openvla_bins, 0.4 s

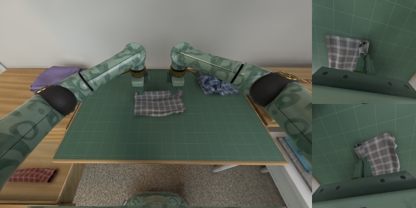R 93 -64 600, 0 58 81, 0 81 -58, 3. L -76 -63 601, 0 58 81, 1 -81 58, 6. Base. Head 0 52. Camera 1281, 0 -62 -78

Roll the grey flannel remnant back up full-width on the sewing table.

128 128 129 128 128 128 13 128 128 129 128 128 128 14 128 128 128 128 128
